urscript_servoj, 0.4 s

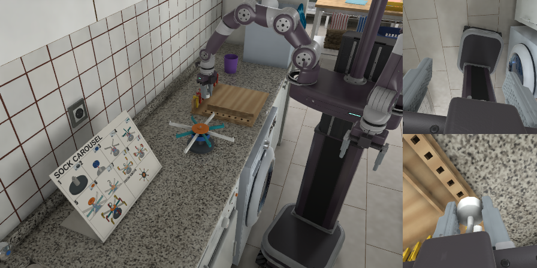R joints 78 40 32 75 0 33 -158, 152 -624 148, 0 0 -100, 98 -17 0, 32. L joints -6 14 17 117 0 32 6, 382 155 280, 0 0 -100, 0 -100 0, 94. Torso joints 919. Base. Camera 1330 224 971, -64 -48 -59, -60 80 0
servoj([1.3638, 0.7003, 0.5572, 1.3011, 0.0028, 0.5788, -2.7624]) # right
rq_move(168) # right
servoj([-0.0985, 0.2415, 0.3042, 2.0334, 0.0011, 0.5624, 0.0973]) # left
rq_move(0) # left
set_torso([0.919])
set_base([0.000, 0.000, 0.0000])

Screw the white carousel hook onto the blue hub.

servoj([1.3621, 0.6900, 0.5618, 1.3115, 0.0025, 0.5721, -2.7605]) # right
rq_move(194) # right
servoj([-0.0910, 0.2431, 0.3046, 2.0324, 0.0032, 0.5618, 0.0882]) # left
set_base([-0.012, -0.055, 0.1924])
